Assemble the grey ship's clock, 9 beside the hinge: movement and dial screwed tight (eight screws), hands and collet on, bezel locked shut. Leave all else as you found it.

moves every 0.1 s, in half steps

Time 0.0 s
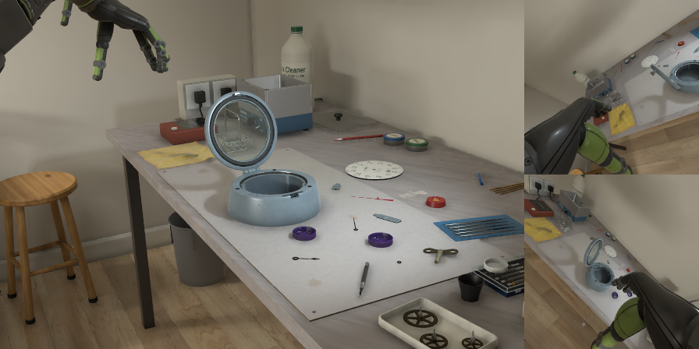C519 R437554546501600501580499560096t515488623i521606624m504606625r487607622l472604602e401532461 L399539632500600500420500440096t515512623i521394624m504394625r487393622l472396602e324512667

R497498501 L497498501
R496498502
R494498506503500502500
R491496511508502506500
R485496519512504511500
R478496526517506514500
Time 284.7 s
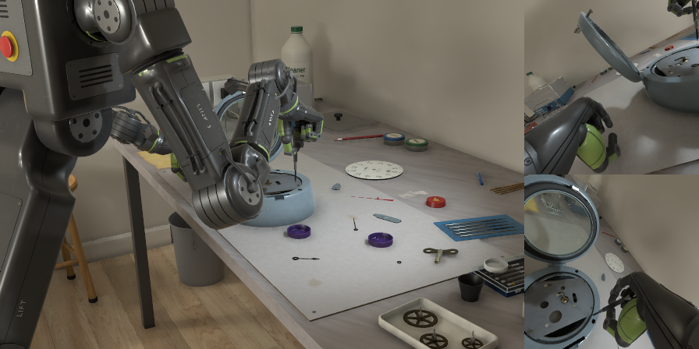C519 R516608577506600508548490587000t517536606i522553608m506545563r490543556l478542551e485595486 L458636625537593499421531447003t517466607i518440607m506457574r490460566l479461559e353568631

R502498518502432501500t501511495i499489493
R502498516502434501500t502512494i499488492
R503500514502440501500
R501504513502450501500
R500502507502470501500t503512494
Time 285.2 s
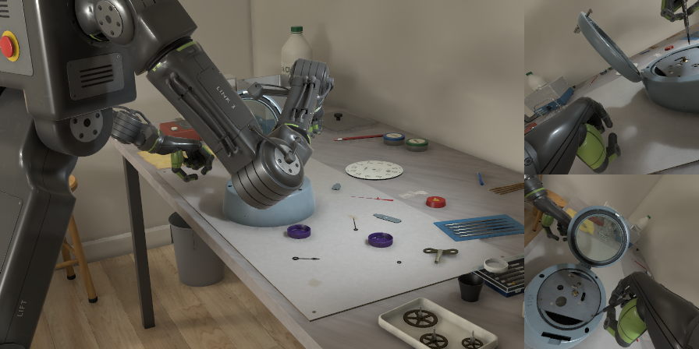C519 R516609582500600510493490599000t517536606i519553609m506545563r490543556l478542551e500586485 L458636625537593499421531447003t517466607i518440607m506457574r490460566l479461559e353568631

hold
Rt501510495i502489493m500500499
Rt501506497i501493495r500500499
Rt501505498i501494496
hold
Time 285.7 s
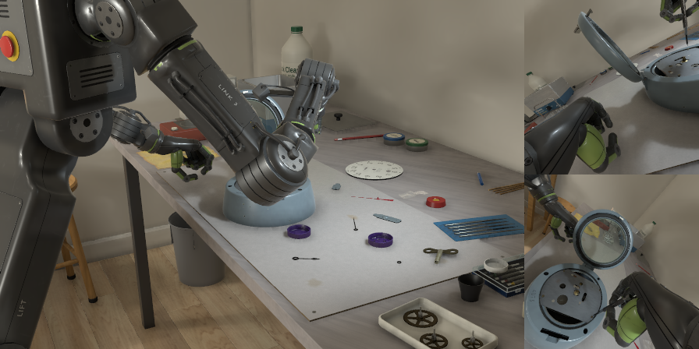C519 R516609582499599510488490599000t518536606i519553608m506545562r490543556l478542551e501585485 L458636625537593499421531447003t517466607i518440607m506457574r490460566l479461559e353568631

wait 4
R496498499
hold
hold
hold
R499502497501498498500
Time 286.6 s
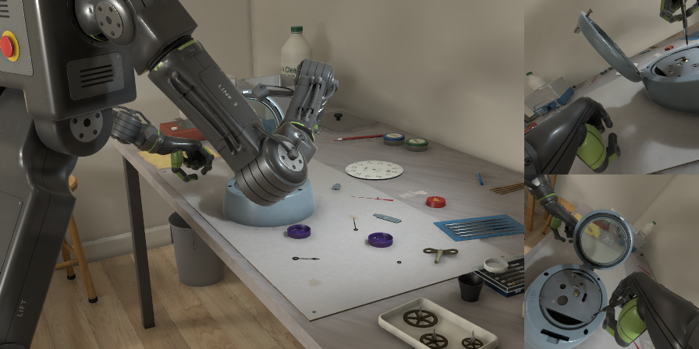C519 R516609582499599510488490599000t518536606i519553608m506545562r490543556l478542551e501585485 L458636625537593499421531447003t517466607i518440607m506457574r490460566l479461559e353568631

R498506496501498496500
R498506496501500496500
R498504496
hold
hold
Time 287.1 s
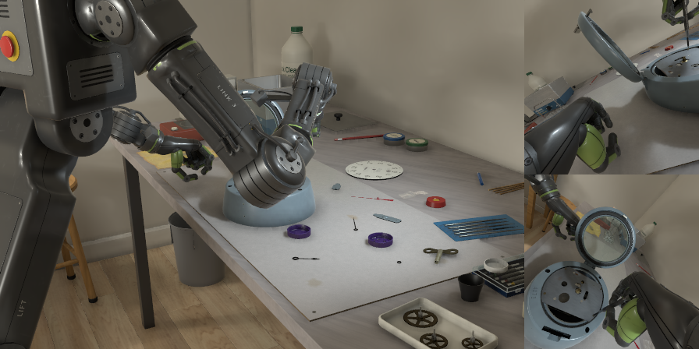C519 R516610582502599511488490599000t518536606i519553608m506545562r490543556l478542551e500586484 L458636625537593499421531447003t517466607i518440607m506457574r490460566l479461559e353568631

R500498500
hold
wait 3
R498500499
hold
hold
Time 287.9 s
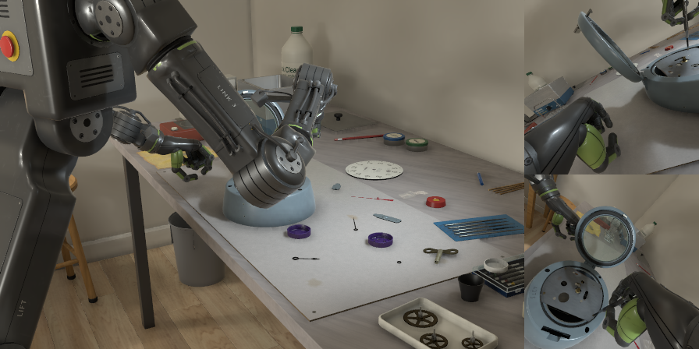C519 R516611582502599511488490599000t518536606i519553608m506545562r490543556l478542551e500586484 L458636625537593499421531447003t517466607i518440607m506457574r490460566l479461559e353568631

hold
hold
Rt499505498
R499496502
hold
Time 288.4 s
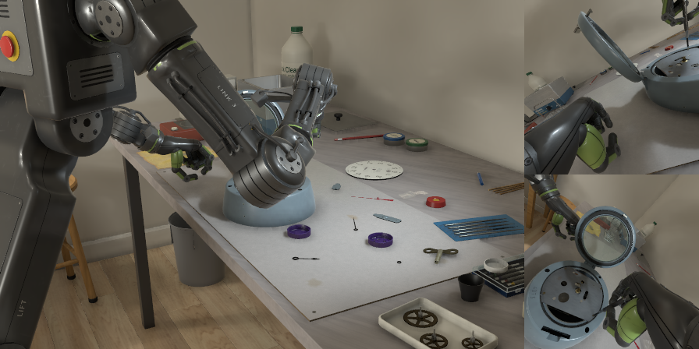C519 R516611582502599511488490599000t518536606i519553608m506545562r490543556l478542551e500586484 L458636625537593499421531447003t517466607i518440607m506457574r490460566l479461559e353568631

hold
hold
R498498499
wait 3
R498500499
hold
R498500496
hold
Ri502493495
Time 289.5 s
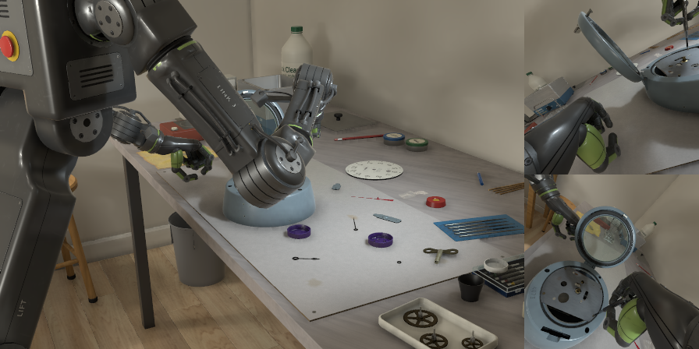C519 R516611582502599511488489599000t517536606i519553608m506545562r490543556l478542551e500586484 L458636625537593499421531447003t517466607i518440607m506457574r490460566l479461559e353568631

Ri501494496
hold
hold
R499500497500530500500e472520498
R499500497500560500500t501505498
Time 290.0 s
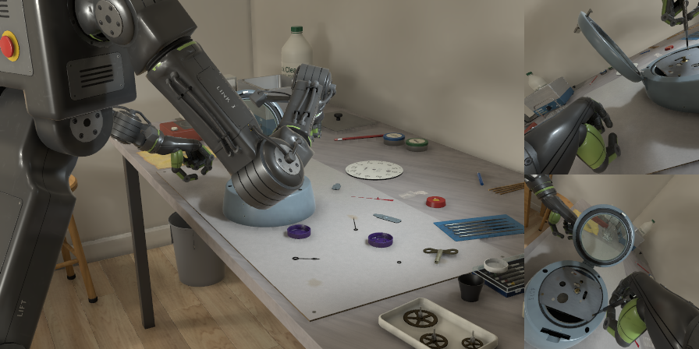C519 R516611582502599511496490599000t517536606i519553608m506545562r490543556l478542551e498587484 L458636625537593499421531447003t517466607i518440607m506457574r490460566l479461559e353568631

R498498496500572500500t501506498i502493496
R498498496500574500500t501507497i502492495
R498498499501574498500t501508496i502491494
R498498499499574497500t501509495i501490493
R499498497498572499500t501511495i501489493
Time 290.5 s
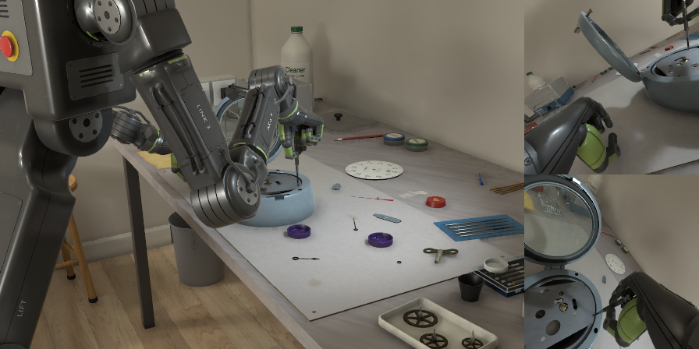C519 R516611581508599507559489580000t518536606i519553608m506545562r490543556l478542551e481597491 L458636625537593499421531447003t517466607i518440607m506457574r490460566l479461559e353568631

R498498496498568499500t501512494i503488492
R497498498498544499500e471510536
hold
Rt501510495i502489493
Rt501506497i502493495
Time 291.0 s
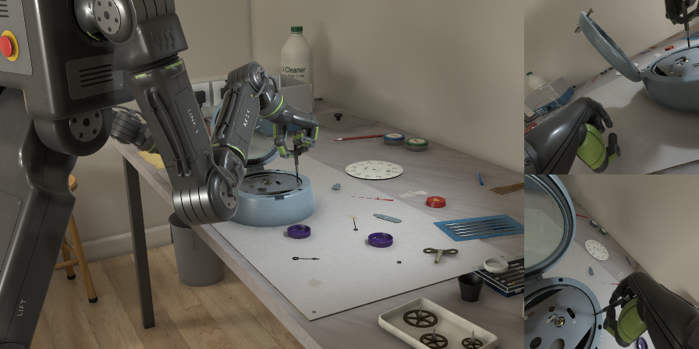C519 R516611581510599504582489557000t517536606i519553608m506545562r490543556l478542551e473600499 L458636625537593499421531447003t517466607i518440607m506457574r490460566l479461559e353568631

Rt500505498i501494496
hold
hold
R500492500t501505498
R501488498
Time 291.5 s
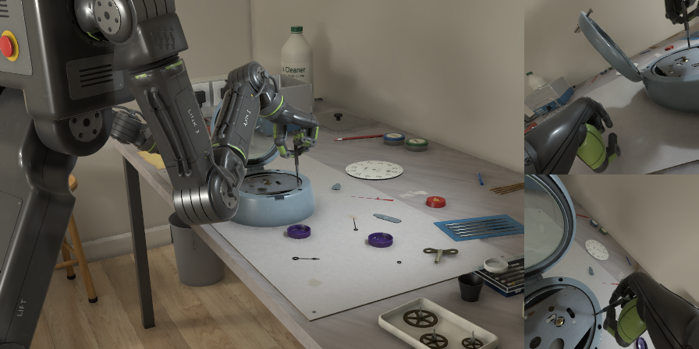C519 R516611581510599503582489557000t517536606i519553608m506545562r490543556l478542551e474600499 L458636625537593499421531447003t517466607i518440607m506457574r490460566l479461559e353568631

R499490497
hold
hold
hold
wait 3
R501496503502462501500
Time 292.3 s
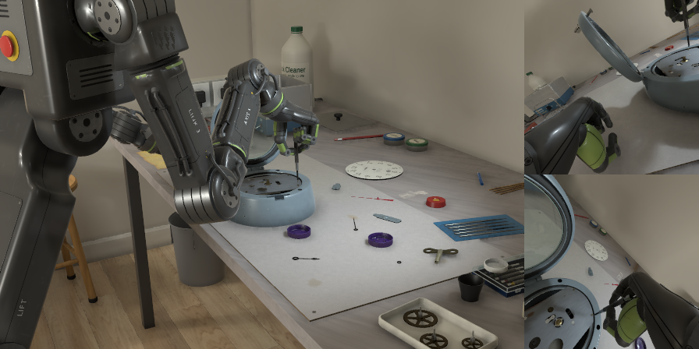C519 R516610581510599504580490560000t518536606i519553608m506545562r490543556l478542551e474600499 L458636625537593499421531447003t517466607i518440607m506457574r490460566l479461559e353568631

R501496506502422501500
R502496501502408501500t500506497i501493496
R501496498502406501500t501507497
R500496500502406501500t501508496i502491494
R499496502503414502500t501510495i502490493
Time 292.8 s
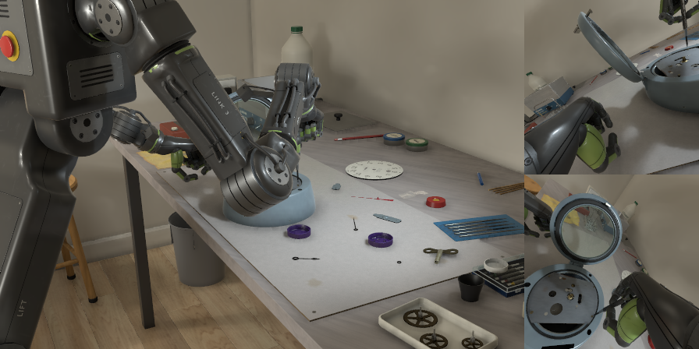C519 R516610582504599510508490599000t518536606i519553608m506545562r490543556l478542551e495589485 L458636625537593499421531447003t517466607i518440607m506457574r490460566l479461559e353568631

R500494500503446502500t501511495i502489493
R498494499502480501500t501512494i502488492
Rt501510495i501489493
Rt500506497i500493495
Rt500505498i501494496
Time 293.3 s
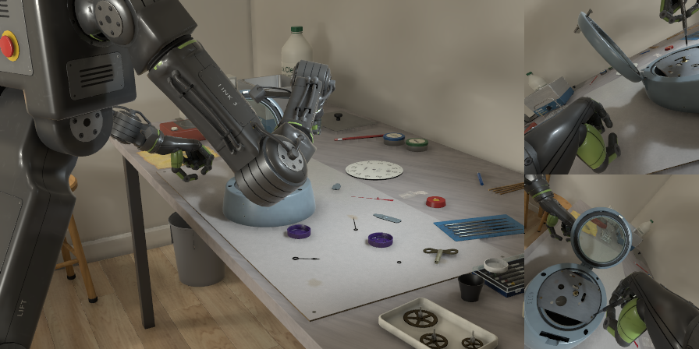C519 R516609582501599511492489599000t517536606i519553608m506545562r490543556l478542551e500585484 L458636625537593499421531447003t517466607i518440607m506457574r490460566l479461559e353568631

hold
R500498500500494500500
R498498499501462498500
R498500496501426496500e537474527
R499498497501410498500t501506497i501493496
